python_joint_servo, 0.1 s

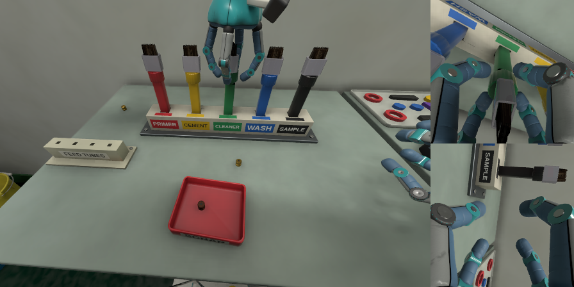R joints -19 46 -21 134 28 -19 49, 358 -216 109, 78 56 -27, 56 -46 69, 49, tips 0 -31 123, 32 0 123, 0 32 123, -31 0 123. L joints 86 29 -81 86 -90 82 -114, 465 55 145, 1 1 -100, -99 12 0, 35, tips 0 24 123, 25 0 123, 0 -24 123, -25 0 123. Torso joints 524. Base. Head 12 46. Camera 155 17 269, 68 15 -72, 22 -98 0
right.servo_j([-0.326, 0.803, -0.364, 2.332, 0.482, -0.332, 0.863])
right.gripper.move(0.049)
right.move_thumb(0.000, -0.031, 0.123)
right.move_index(0.032, 0.000, 0.123)
right.move_middle(0.000, 0.032, 0.123)
right.move_ring(-0.031, 0.000, 0.123)
left.servo_j([1.503, 0.508, -1.415, 1.493, -1.577, 1.424, -1.989])
left.gripper.move(0.035)
left.move_thumb(0.000, 0.024, 0.123)
left.move_index(0.025, 0.000, 0.123)
left.move_middle(0.000, -0.024, 0.123)
left.move_ring(-0.025, 0.000, 0.123)
torso.move(0.524)
base.move(0.000, 0.000, 0.000)
head.move(0.218, 0.802)

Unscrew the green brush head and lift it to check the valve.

left.servo_j([1.503, 0.508, -1.416, 1.494, -1.577, 1.425, -1.984])
left.gripper.move(0.029)
left.move_thumb(0.000, 0.021, 0.123)
left.move_index(0.021, 0.000, 0.123)
left.move_middle(0.000, -0.020, 0.123)
left.move_ring(-0.020, 0.000, 0.123)
